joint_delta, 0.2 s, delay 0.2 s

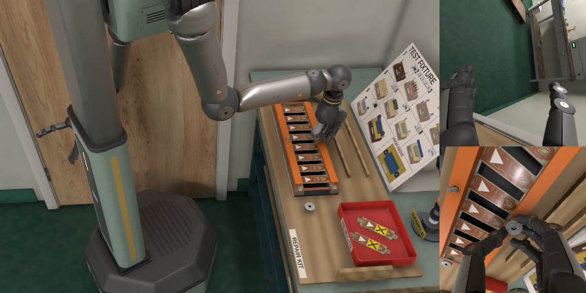R joints 9 2 11 87 7 -95 -29, 504 -336 849, 0 0 -100, 98 19 0, 18, tips 0 -16 143, 23 13 145, 0 20 147, -23 1 140. L joints 5 -6 120 33 58 4 -150, -218 253 655, -87 -17 -47, -50 39 77, 126, tips 0 76 145, 23 -74 147, 0 -74 147, -23 -74 147. Torso joints 903. Base. Camera -352 -1021 1845, 39 58 -71, 85 -53 3

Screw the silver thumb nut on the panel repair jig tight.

R507521424489746491870485t500529482i500485494m500475490r500499500 L500500500499501501500500 B500500500
